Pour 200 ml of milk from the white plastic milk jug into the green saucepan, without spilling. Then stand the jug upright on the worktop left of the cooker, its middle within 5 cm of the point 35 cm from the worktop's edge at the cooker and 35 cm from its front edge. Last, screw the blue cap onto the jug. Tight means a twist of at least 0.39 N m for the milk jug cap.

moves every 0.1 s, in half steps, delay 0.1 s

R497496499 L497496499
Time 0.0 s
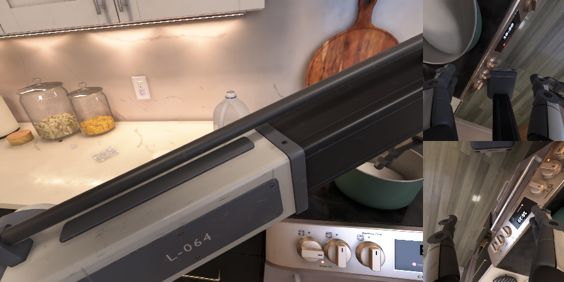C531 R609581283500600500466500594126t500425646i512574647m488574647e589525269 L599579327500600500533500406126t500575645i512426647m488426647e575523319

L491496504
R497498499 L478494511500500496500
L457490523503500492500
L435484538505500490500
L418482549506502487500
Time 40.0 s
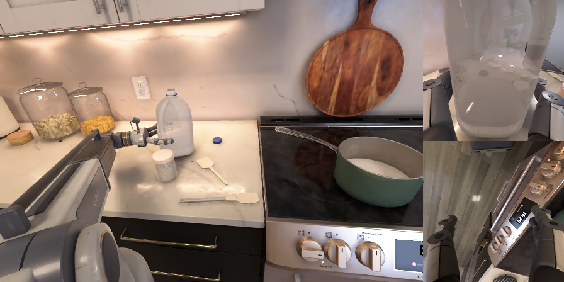C531 R608581283500600500466500594126t500425646i512574647m488574647e589525269 L452598437599501517517500401116t500569646i512437647m488435646e400591403

hold
hold
hold
L499498496
L499504496
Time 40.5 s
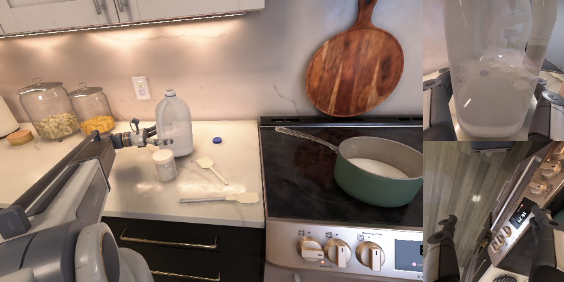C531 R608581283500600500466500594126t500425646i512574647m488574647e589525269 L452598437599501517517500401116t500569646i512437647m488435646e400591404

L499506498
L501504497
L501504497
L499506498
L499506498
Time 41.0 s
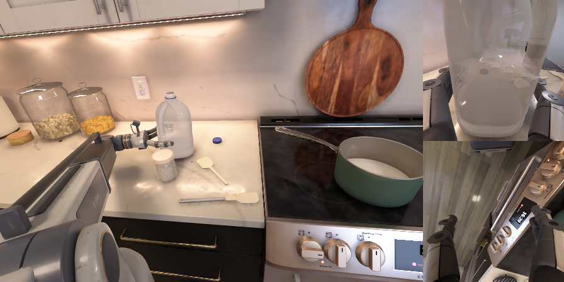C531 R608581283500600500466500594126t500425646i512574647m488574647e589525269 L452601437599501517517500401116t500569646i512437647m488435646e400593404

L499506496
L499506496
L499506498
L501494497
hold
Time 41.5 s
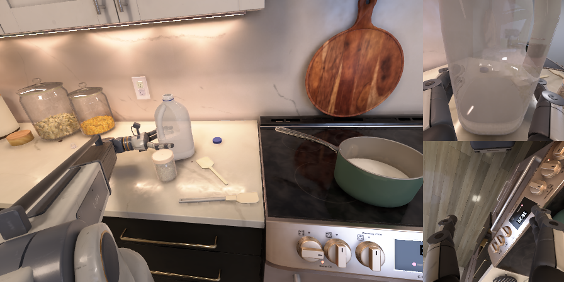C531 R608581283500600500466500594126t500425646i512574647m488574647e589525269 L451603437599500517517499401116t500569646i512436647m488435646e399595404

hold
hold
hold
hold
L499496498501500502500t500474504i500522502m500524502
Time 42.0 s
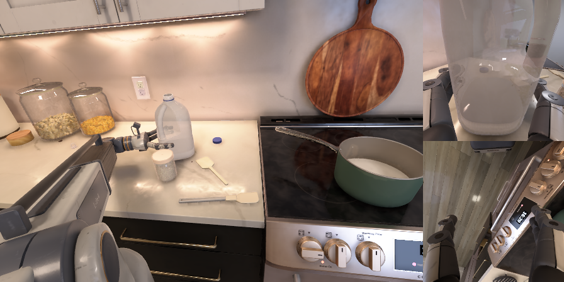C531 R608581283500600500466500594126t500425646i512574647m488574647e589525269 L452603437599500517517499401116t500569646i512436647m488435646e400595404

Lt500494502i500505501m500506501
Lt500501500i500499500m500499500
Lt500502500i500498500m500498500
Lt500502500i500498500m500497500
Lt500503501i500496501m500495501
